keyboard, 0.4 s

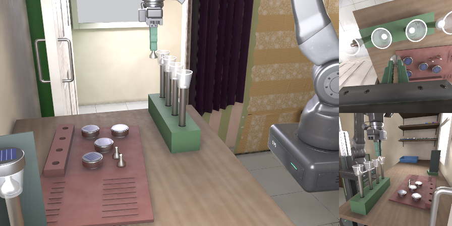R -47 243 1110, 0 100 0, 13 0 -99, 8. Camera 527, 1 39 92, 100 -1 0

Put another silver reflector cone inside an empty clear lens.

> d43 r7 w33 x8
